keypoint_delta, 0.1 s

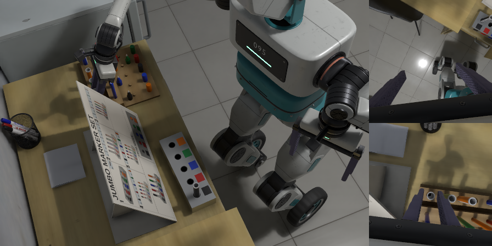R -374 1312 986, -33 94 -11, -35 -1 94, 34. L 269 1092 583, 0 100 0, -84 0 54, 128. Base. Camera 1398, -5 84 55, 100 6 0

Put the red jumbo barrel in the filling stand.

R500500500489500531512500469 B500500500
